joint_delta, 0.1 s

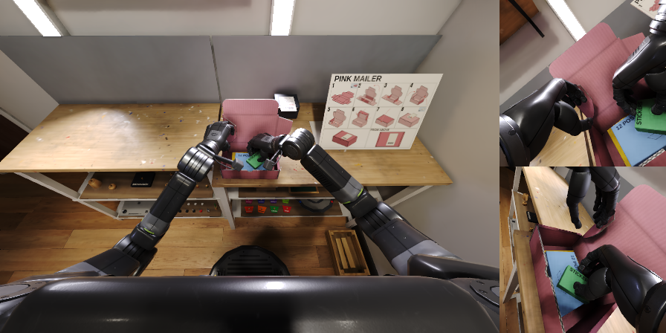R joints 35 25 -43 104 40 -60 2, 485 -24 62, 15 16 -98, 67 71 22, 25, tips 15 26 124, 21 66 126, 4 66 125, -12 67 122, -28 69 109. L joints 18 18 -32 120 -6 -60 30, 506 76 134, 54 -14 -83, -81 19 -56, 36, tips 15 -21 124, 21 -71 125, 4 -72 125, -12 -73 122, -27 -75 109. Torso joints 307. Base. Head 0 54. Camera 76 1 587, 56 0 -83, 0 -100 0

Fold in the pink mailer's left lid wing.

R490502497493497510494516t499483502i500500500m500500500r500500500l501500500 L516443474455386474552501t500500500i500498500m500500500r500500500l500499500
